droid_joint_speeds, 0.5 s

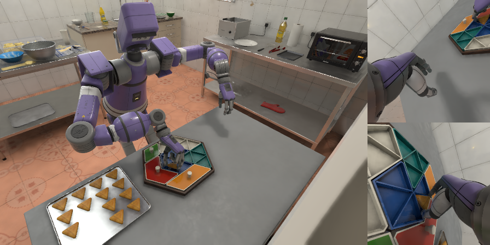R joints 93 40 -84 122 26 -87 44, 503 -107 920, 22 -40 -89, 88 48 0, 27, tips 15 18 124, 15 75 126, 6 44 67, -10 42 59. L joints 93 88 -66 126 78 -56 21, 439 299 1008, 0 0 -100, -94 35 0, 50, tips 15 -15 125, 24 -79 126, 7 -79 125, -10 -40 66. Torso joints 435. Base. Camera 949 -449 1602, -58 53 -62, 66 75 2

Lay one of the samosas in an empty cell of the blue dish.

[0.00, 0.02, 0.00, 0.00, 0.01, 0.03, -0.02, 0.70, 0.000, -0.013, 0.002, -0.001, 0.013, 0.001, 0.000, 0.000, 0.000, 0.000, 0.000, 0.000, 0.00, 0.00, 0.00, 0.00, 0.00, 0.00, 0.00, 0.49, 0.000, 0.000, 0.000, 0.000, 0.000, 0.000, 0.000, 0.000, 0.000, 0.000, 0.000, 0.000, 0.000, 0.000, 0.000, 0.000]
